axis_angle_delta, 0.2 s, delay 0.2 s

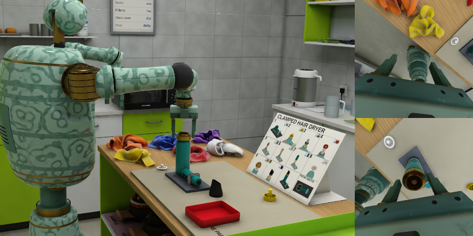R 516 -97 202, 0 0 -100, 86 -51 0, 69. L 376 270 286, 0 0 -100, 26 -96 0, 86. Base. Camera -486 -1582 647, 54 82 -21, 84 -54 3

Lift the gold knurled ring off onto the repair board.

right position: 0.0 0.1 -0.1; rotation: -0.01 -0.01 -1.00 49.2
left position: 0.0 0.0 0.0
base: 0.0 0.0 0.0
